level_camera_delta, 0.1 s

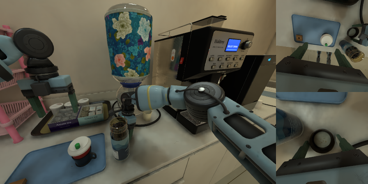R -77 413 401, -16 98 -13, -62 0 79, 90. L -279 184 276, 0 100 1, 96 -1 28, 90. Base. Head -17 22. Camera 433, 0 38 93, 100 0 0

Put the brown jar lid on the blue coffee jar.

R500500500500500500495 L500500500 B500500500
